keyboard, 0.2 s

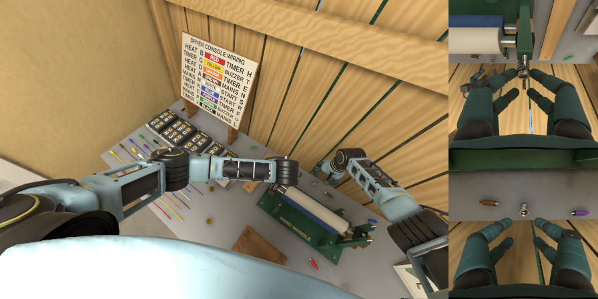R 464 725 330, 11 98 14, -77 0 64, 34, tips 19 -25 132, 19 25 131, -19 25 131, -19 -25 131. L 242 605 291, 34 84 41, -77 0 63, 18, tips 19 17 130, 19 -17 131, -19 -14 130, -19 14 130. Base. Camera 1618, 0 84 55, 100 0 0

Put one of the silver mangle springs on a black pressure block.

L> a1 r1 w1 x15
